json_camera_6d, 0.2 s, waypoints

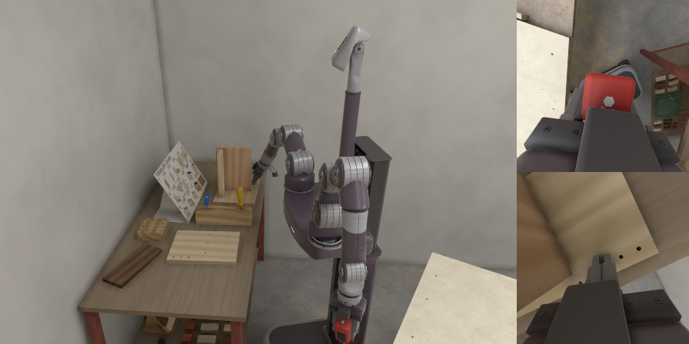R -26 55 2338, -41 72 56, 38 -43 82, 6. L 261 474 1230, 0 89 45, -87 -22 44, 46. Base. Camera 1908, 0 -89 -45
{"right": {"position": [-0.026, 0.055, 2.338], "rotation": [-0.828, -0.552, 0.097, 0.380, -0.426, 0.821], "gripper": 0.006}, "left": {"position": [0.261, 0.474, 1.230], "rotation": [-0.494, 0.387, -0.779, -0.870, -0.225, 0.440], "gripper": 0.046}, "base": [0.000, 0.000, 0.000]}

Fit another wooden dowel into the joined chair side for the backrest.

{"right": {"position": [-0.028, 0.065, 2.343], "rotation": [-0.823, -0.560, 0.093, 0.381, -0.423, 0.822], "gripper": 0.000}, "left": {"position": [0.260, 0.471, 1.231], "rotation": [-0.502, 0.378, -0.778, -0.865, -0.225, 0.449], "gripper": 0.036}, "base": [0.000, 0.000, 0.000]}
